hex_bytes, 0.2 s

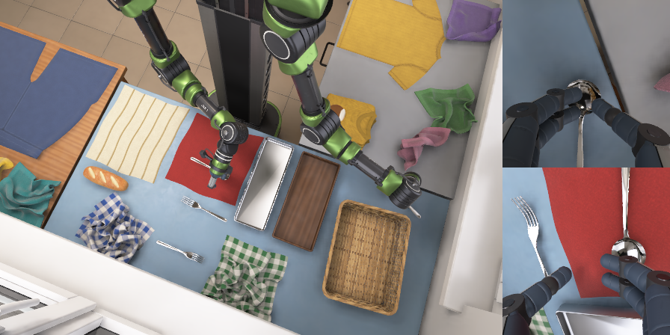R -116 1196 236, -16 95 -27, 47 32 82, 31, tips 0 -25 145, 12 24 146, -12 24 146. L 566 1229 216, 8 100 6, 76 -10 64, 10, tips 0 14 145, 12 -13 147, -12 -13 146. Base. Camera 1268, 1 97 23, 100 -1 0

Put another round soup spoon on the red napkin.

8006CD86271E7FF7DFC0F8008008008008008008008008007FB7D77F584E7FE7DDD978008338018007DB7FC8007DC7FC800800800
